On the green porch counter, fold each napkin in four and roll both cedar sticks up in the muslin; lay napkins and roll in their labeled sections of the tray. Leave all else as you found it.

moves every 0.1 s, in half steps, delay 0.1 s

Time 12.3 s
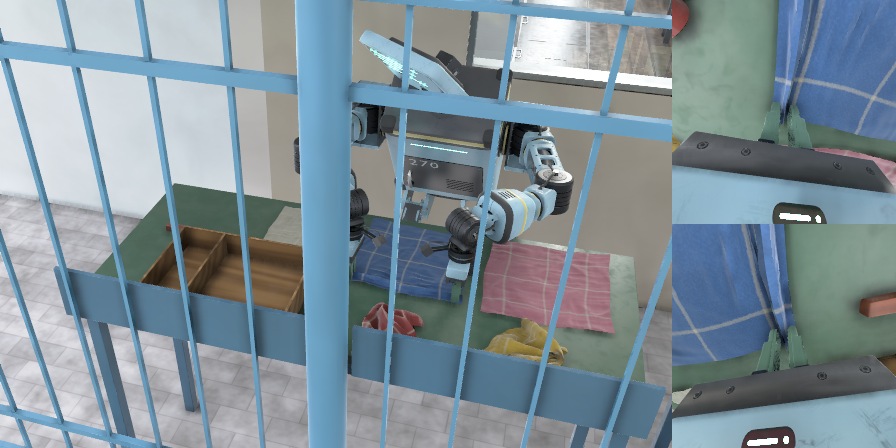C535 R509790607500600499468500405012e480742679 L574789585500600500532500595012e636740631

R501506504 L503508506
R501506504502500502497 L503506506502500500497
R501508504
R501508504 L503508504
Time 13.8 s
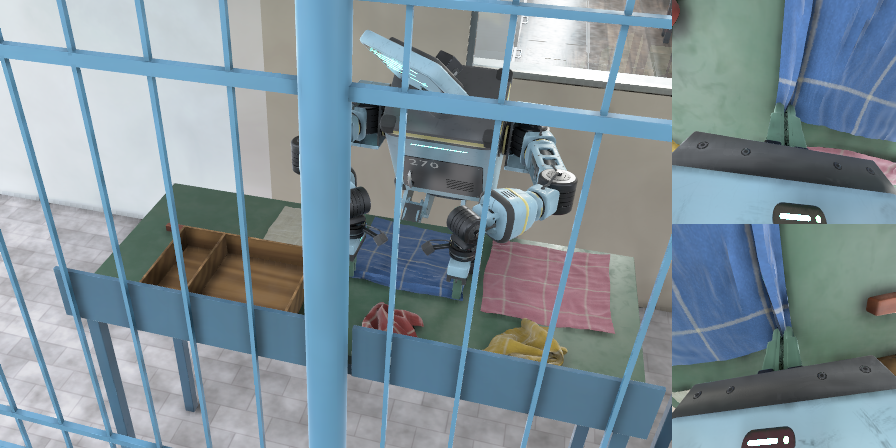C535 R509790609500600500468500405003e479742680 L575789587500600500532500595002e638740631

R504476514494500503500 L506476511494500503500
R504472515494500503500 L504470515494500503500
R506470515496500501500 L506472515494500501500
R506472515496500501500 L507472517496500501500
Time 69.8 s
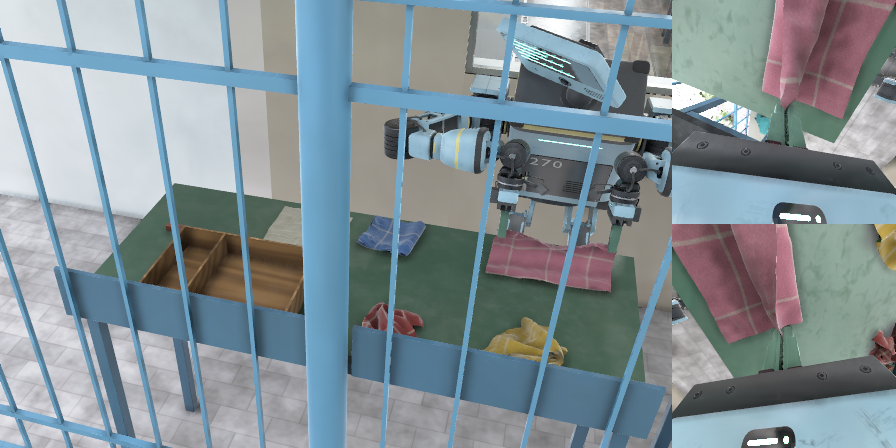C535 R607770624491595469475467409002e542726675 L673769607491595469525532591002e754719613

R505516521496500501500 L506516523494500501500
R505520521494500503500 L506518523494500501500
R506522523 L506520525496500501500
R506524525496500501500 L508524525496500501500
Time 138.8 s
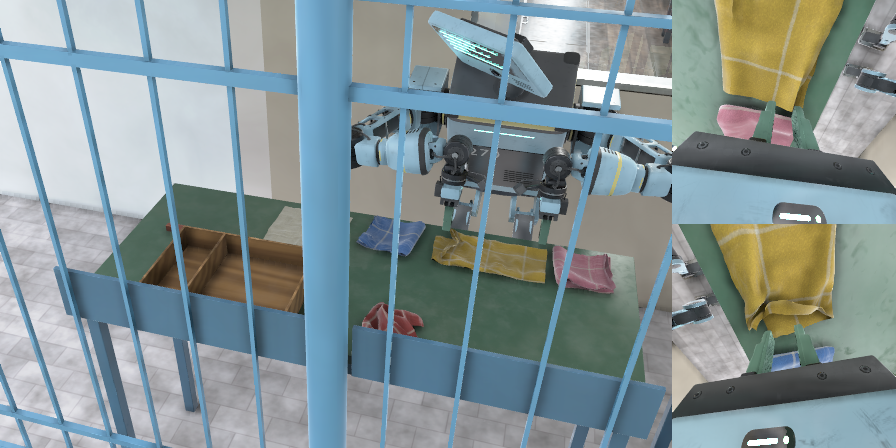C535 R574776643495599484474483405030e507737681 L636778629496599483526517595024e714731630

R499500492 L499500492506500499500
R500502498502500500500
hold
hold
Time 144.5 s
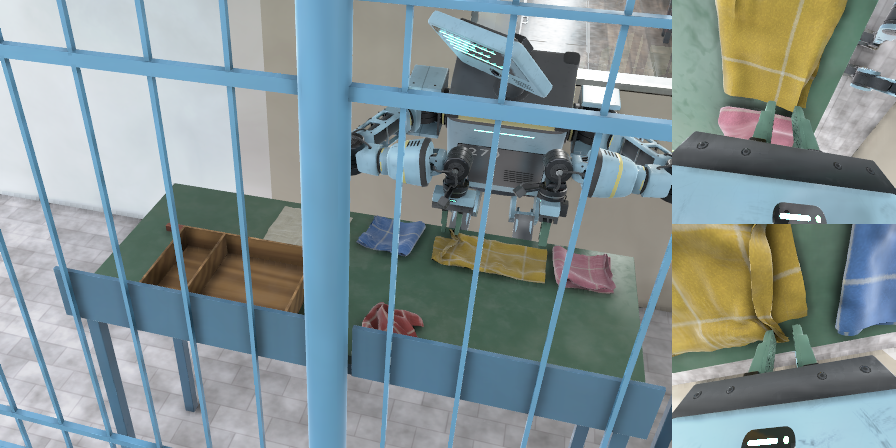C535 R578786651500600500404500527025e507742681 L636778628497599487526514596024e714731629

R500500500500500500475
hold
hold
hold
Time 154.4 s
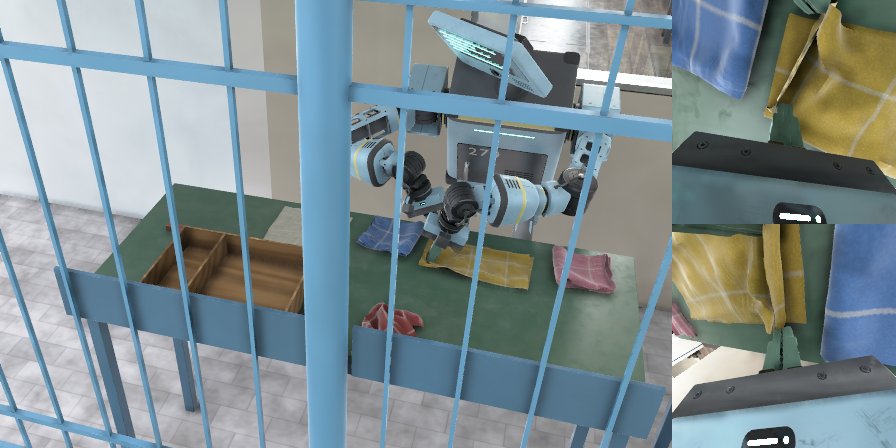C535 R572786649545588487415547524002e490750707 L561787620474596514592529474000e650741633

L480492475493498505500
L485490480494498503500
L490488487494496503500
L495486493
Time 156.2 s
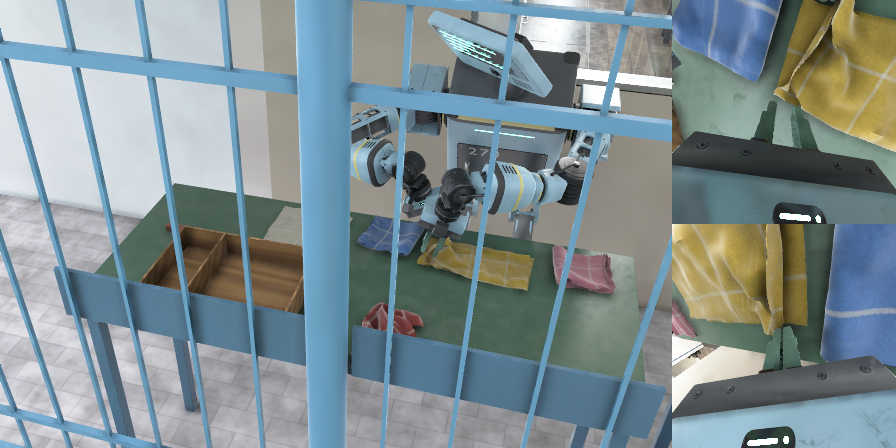C535 R572786649545588487415547524002e490750707 L560778617477597507593524474025e646734634

L512502514501500494500
L507500509
L502500502500500498500
hold
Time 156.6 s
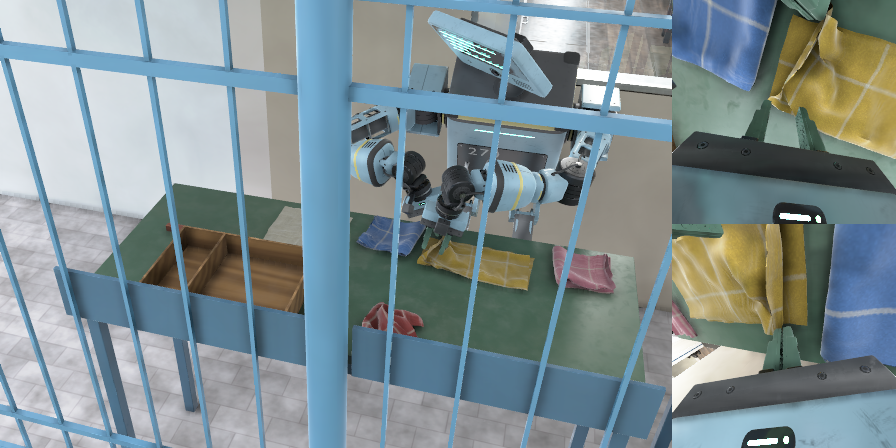C535 R572786649545588487415547524002e490750707 L562779620481598509594521474036e647734633

hold
L500500500
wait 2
L500500502
hold
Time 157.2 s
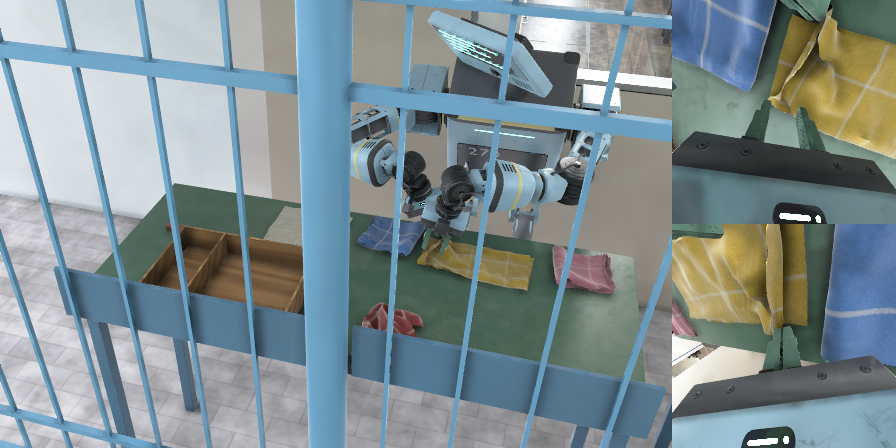C535 R572786649545588487415547524002e490750707 L562779620481598508594520474036e647734634

hold
hold
R497492507
R494482511
R488480514
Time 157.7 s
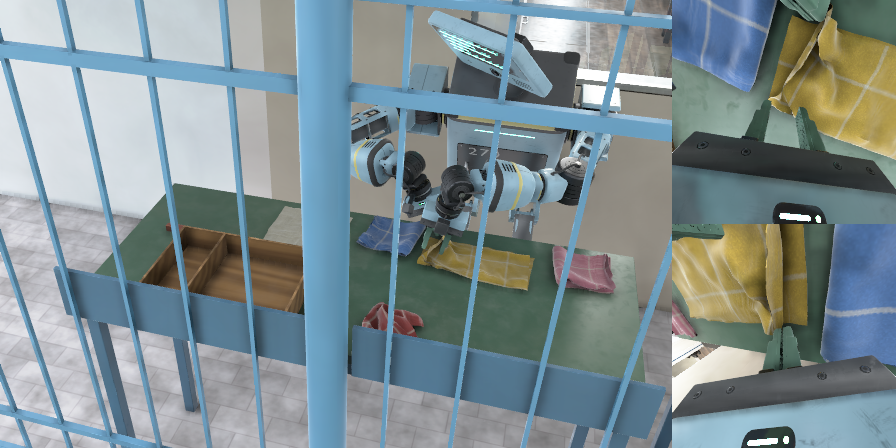C535 R571786650545588487415547524002e490750708 L562779621481598508594520474036e647734634

R482484513
R473490510
R468496505
R476502500
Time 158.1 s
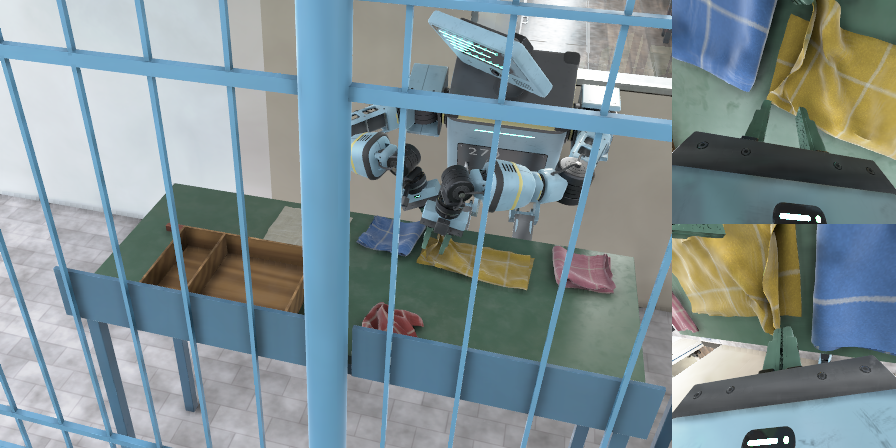C535 R567782652545588487415547524002e487748712 L562779621481598508594520474036e647734634

R485508494
R494514489
R498520486
R500514490
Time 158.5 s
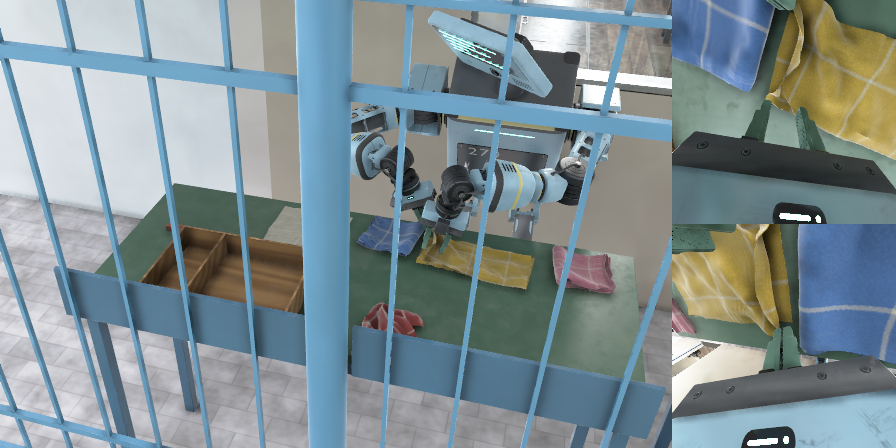C535 R564784651545588487415547524002e487748714 L562779621481598508594520474036e647734634

hold
hold
hold
L491504507
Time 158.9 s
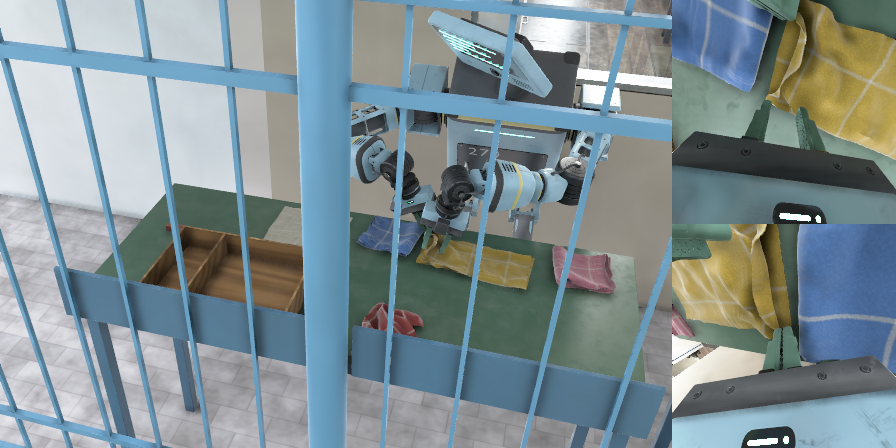C535 R564785650545588487415547524002e487749713 L562779621481598508594520474036e647734634

L484508515500500502500
L483514519
L484518517500500502500
L490522512e496506503
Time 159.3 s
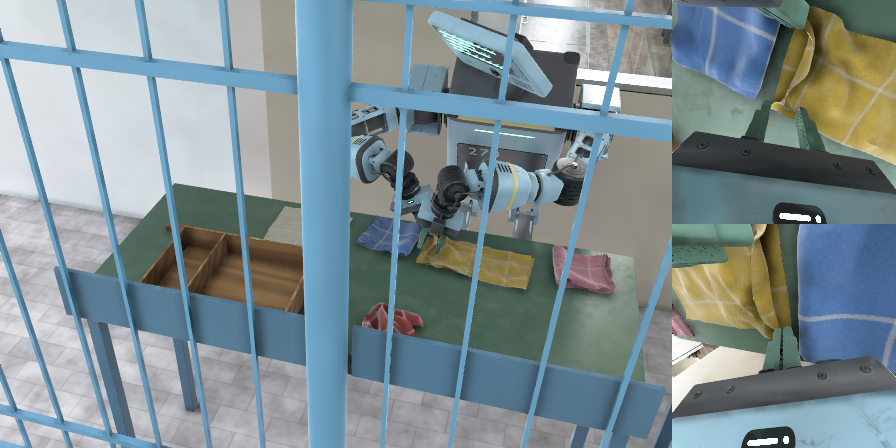C535 R564785650545588487415547524002e487749713 L559781624480598509594521474036e645735634

L497524507500500502500
L501524504
L500522502
L500514500
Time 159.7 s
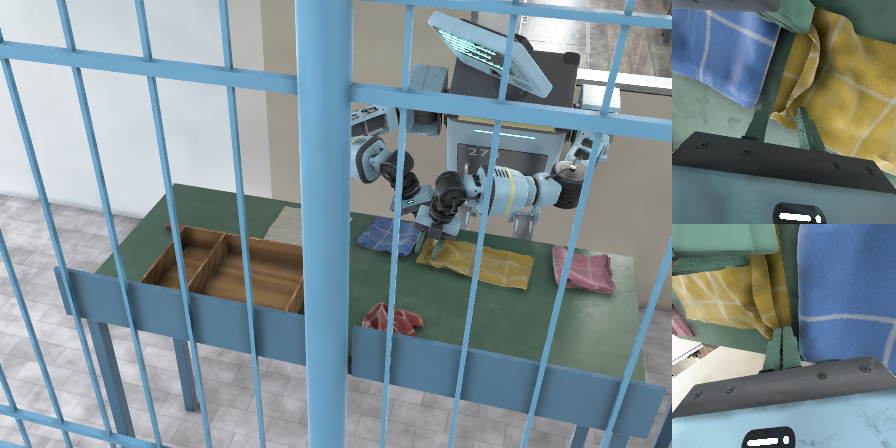C535 R564785650545588487415547524002e487749713 L558786625479597509594522474036e645737635

L500506500
hold
hold
L500500500500500500464
hold
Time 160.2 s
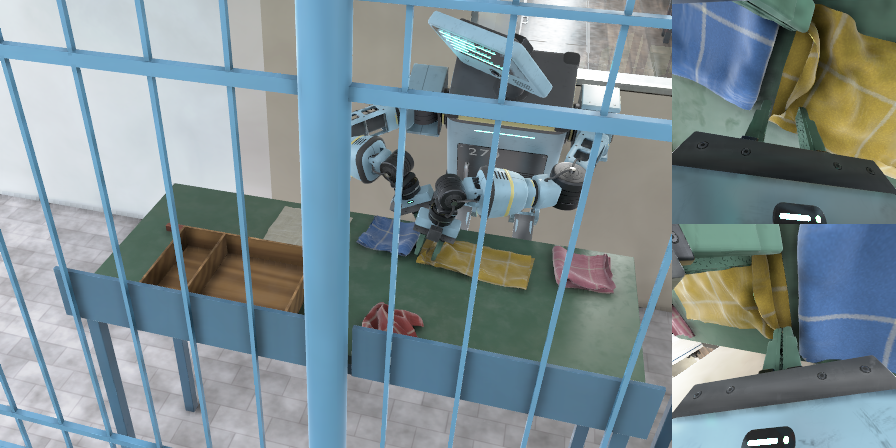C535 R564785650545588487415547524002e487749713 L558787625479597509594522474036e645738635

hold
hold
hold
hold
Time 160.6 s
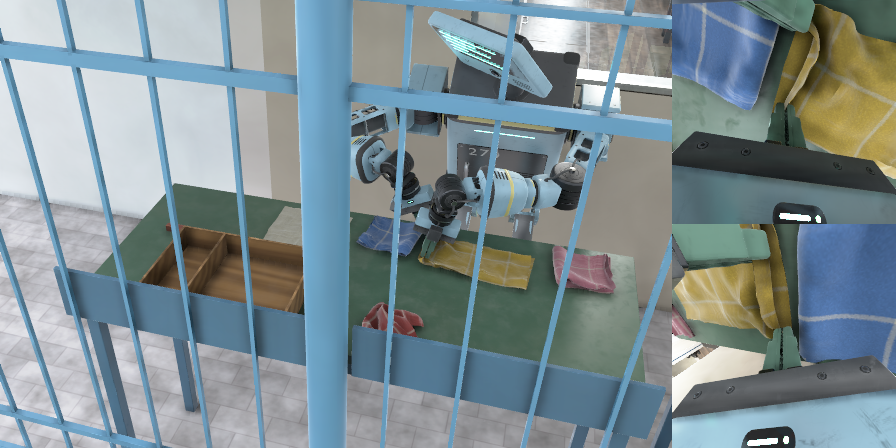C535 R564785650545588487415547524002e487749713 L558787625479597509594522474002e645738635

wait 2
L498498498
L495496495
L493494493500500502500
L493494493
L493494493500500502500
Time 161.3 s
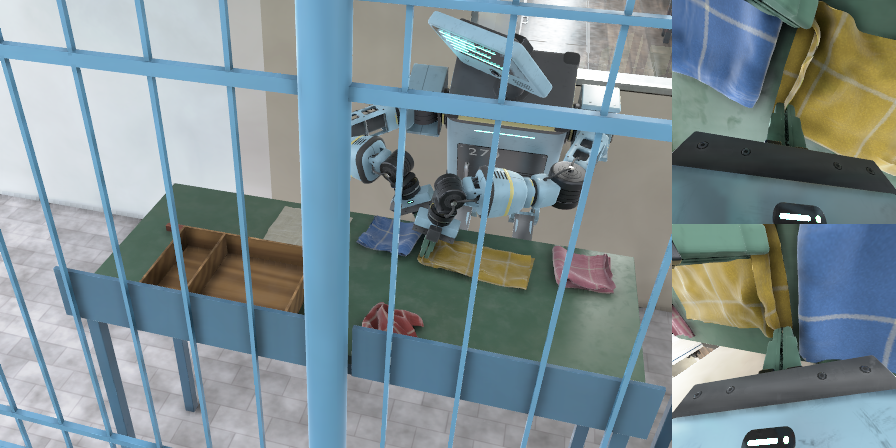C535 R564785650545588487415547524002e487749713 L558786624479597509594523474002e644738635

L493496493498500502500
L493496491498500502500
L493498491498500502500
L493498491501500504500
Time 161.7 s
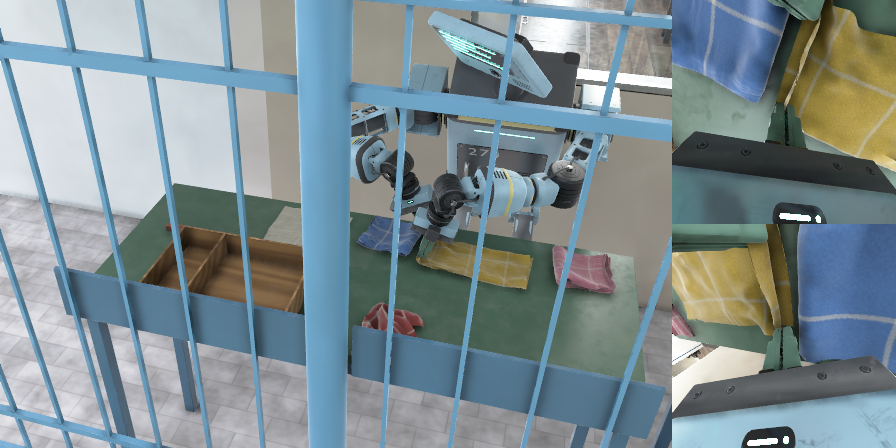C535 R564785650545588487415547524002e487749713 L556785622477597508594524474002e643737636

L493500491
L492500489498498502500
L492500489498498502500
L494500489498500502500
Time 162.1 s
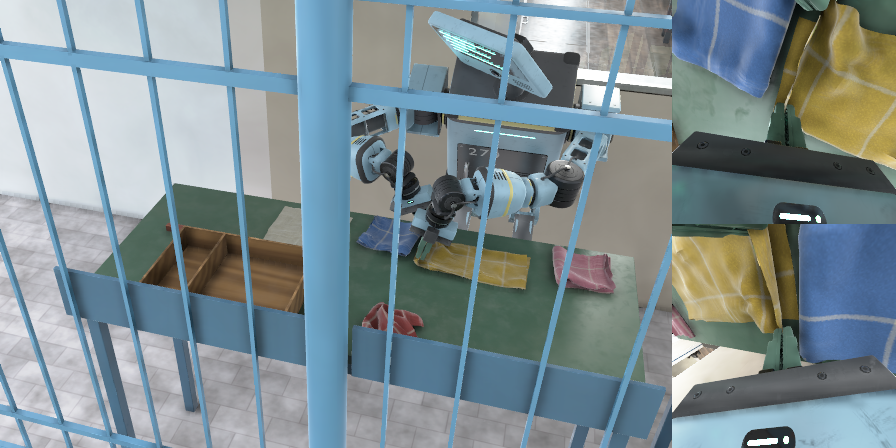C535 R564785650545588487415547524002e487749713 L554785621475597508593526474002e642737636

R500500500 L500500502500500500500
L503498506
hold
hold
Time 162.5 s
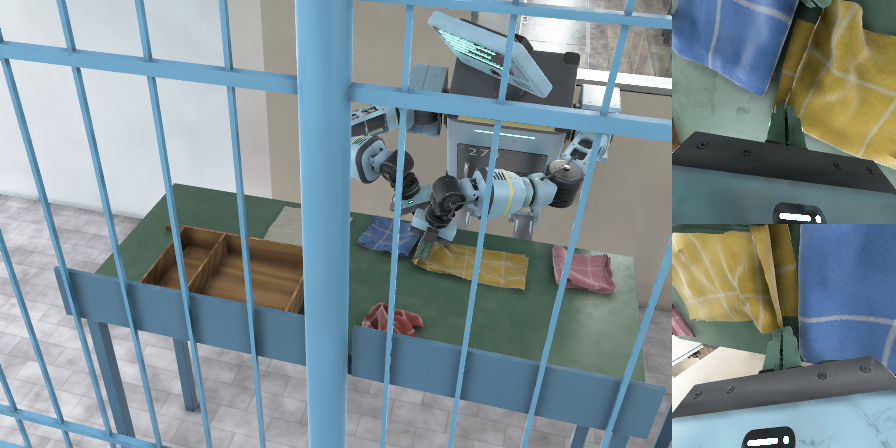C535 R564785649545588487415547524002e487749713 L554785620475596508593526475002e642738636

hold
hold
R495500493500500500512 L496496499500500502516
R490498485500500500518 L491494497500500502520
R488488488501500504500 L494486499
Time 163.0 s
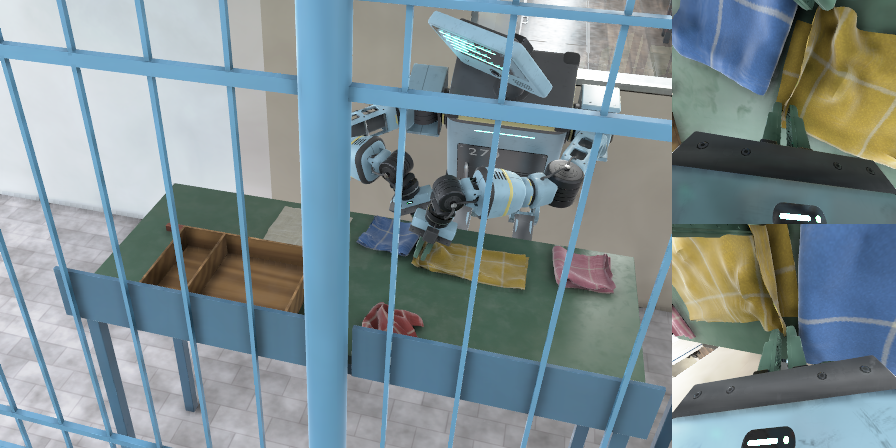C535 R563785649545588487415547524017e487749713 L554784620474596508593527475016e642737636

R490480498501500508504 L498480500500500500503
R492472501502500512500 L504474497498500498500
R494470503504500514503 L509474494498500498503
R502468498504500514500 L517472489497500496500
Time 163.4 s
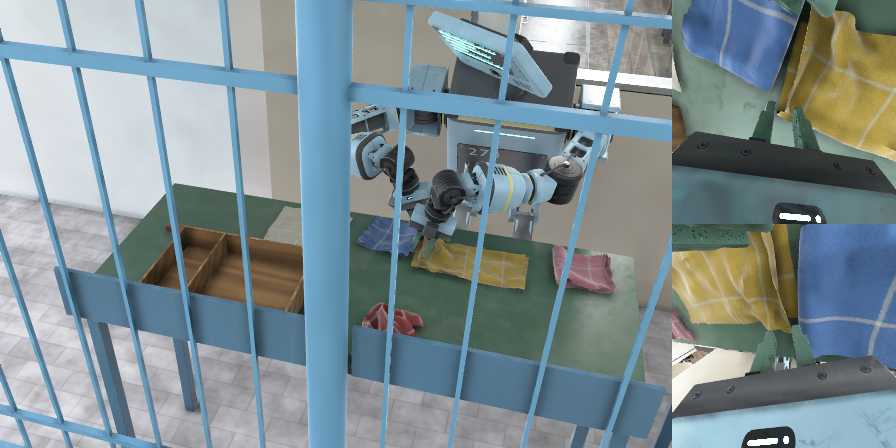C535 R561781648539591488412541524026e488747711 L554780620475596507593526474028e641735637

R507470493504502515504 L526474486497500494500
R515474490506502515500 L530476485497500494500
R519478489506500515500 L534480483497500494505
R522484488504500514500 L536486482499500492500
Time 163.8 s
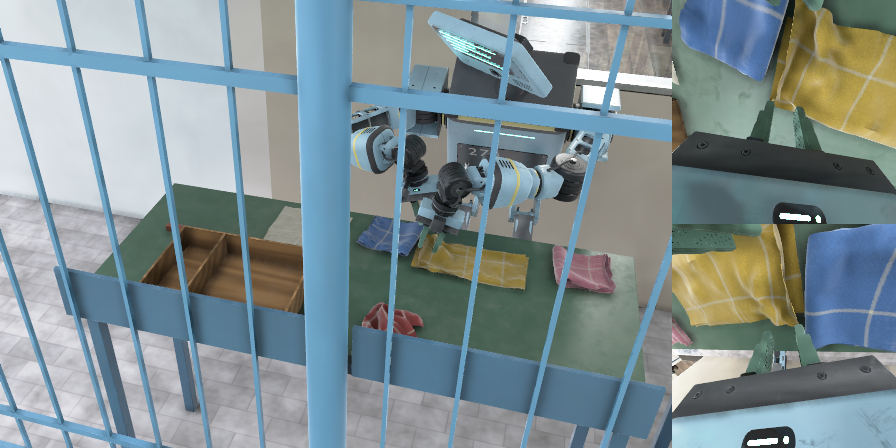C535 R563775646529595491408530526031e491743702 L559775617478597505594522474033e644732635

R524490488502502510505 L534490485499500492500
R526492488503502508500 L532492487499500494500
R528494487503502508500 L532494487499500494504
R530496485503502508500 L532496487501500494500e519486491
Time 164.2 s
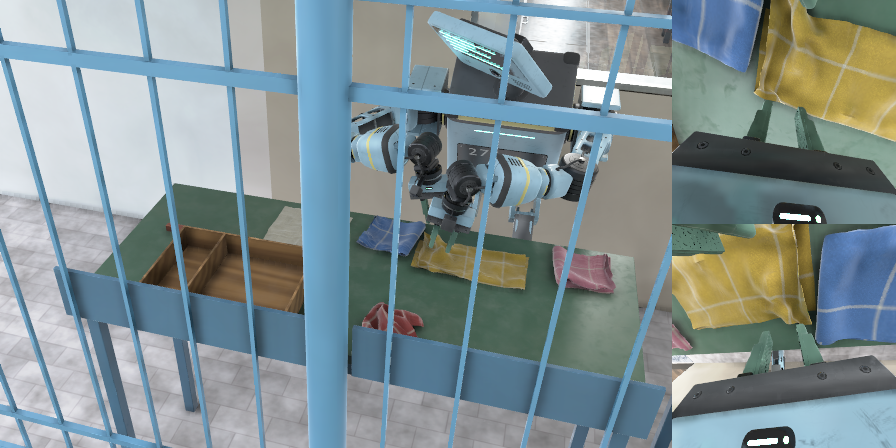C535 R568772644521597494407522528036e496740693 L567772614483598505595518474037e648730633

R532496485501502508503 L531496489501502494500e521488493
R530496487501502506500 L529496489499500494500
R530498487501502506500 L527498490499500496503
R530500487503502506500 L525500490499500496500
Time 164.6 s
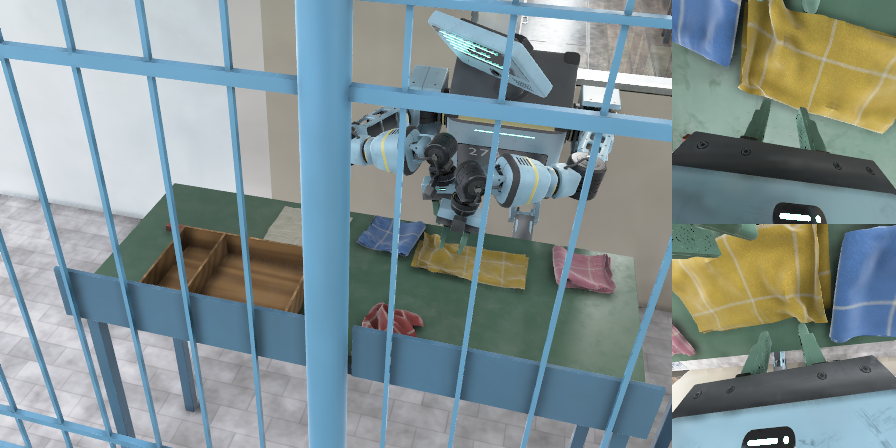C535 R575771641516599495406517529039e503738685 L573771611487599505596513474040e653728631

R528498487 L523500492499500496500
R517500493500500502500 L515500494
hold
hold
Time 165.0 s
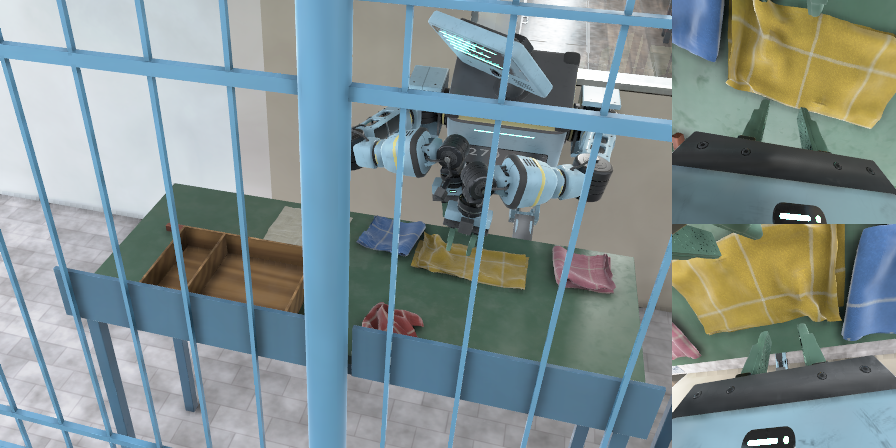C535 R580771639513599496406514530039e508738680 L577771610489599504596512474040e656729630

hold
B501499500
B508495500
B520487500
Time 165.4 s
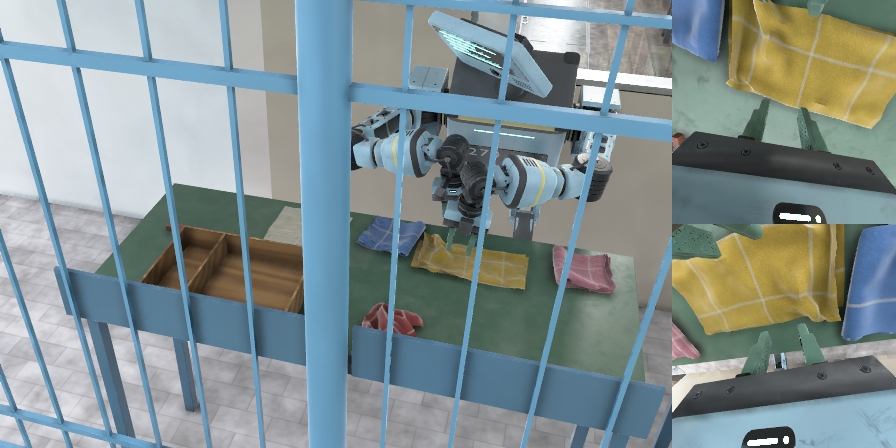C535 R579771639513599495406514530039e508738680 L577771610489599504596512474040e656729630

B530480500
R493504493 B533477500
B527481500
B515490500
